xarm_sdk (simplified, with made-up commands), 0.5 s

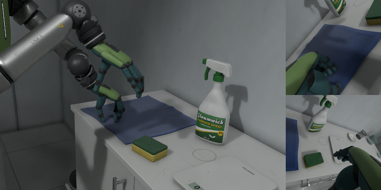R 601 -173 208, 0 0 -100, 99 13 0, 96, tips 15 -12 123, 21 106 124, 4 106 125, -13 107 122, -28 104 102. L 516 40 17, 1 0 -100, -92 -39 -1, 29, tips 15 -25 124, 21 -69 126, 4 -69 125, -12 -70 122, -28 -72 109. Camera 814 -957 497, -17 92 -35, 98 20 5
right.set_servo_cartesian([600.9, -172.9, 208.4, 180.0, 0.0, 97.4])
right.set_gripper_position(850)
right.move_thumb(14.9, -12.0, 123.1)
right.move_index(21.1, 105.6, 124.2)
right.move_middle(3.9, 106.3, 125.3)
right.move_ring(-12.6, 106.7, 121.6)
right.move_little(-28.1, 104.3, 102.2)
left.set_servo_cartesian([516.2, 39.8, 16.7, -179.5, 0.0, -67.1])
left.set_gripper_position(259)
left.move_thumb(14.8, -25.2, 124.1)
left.move_index(20.9, -69.5, 125.6)
left.move_middle(4.1, -69.5, 125.3)
left.move_ring(-12.5, -69.7, 121.7)
left.move_little(-27.6, -71.8, 109.2)

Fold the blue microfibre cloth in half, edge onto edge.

right.set_servo_cartesian([583.5, -145.3, 197.6, 180.0, 0.0, 102.4])
right.set_gripper_position(713)
right.move_thumb(15.0, -0.3, 124.3)
right.move_index(21.1, 93.2, 125.5)
right.move_middle(3.9, 93.6, 125.3)
right.move_ring(-12.5, 93.9, 121.7)
right.move_little(-28.1, 95.3, 106.2)
left.set_servo_cartesian([517.3, 44.8, 31.1, -179.7, 0.0, -65.8])
left.set_gripper_position(333)
left.move_thumb(14.8, -19.3, 124.5)
left.move_index(20.9, -71.4, 125.6)
left.move_middle(4.1, -72.0, 125.3)
left.move_ring(-12.5, -71.7, 121.7)
left.move_little(-27.6, -73.8, 109.1)
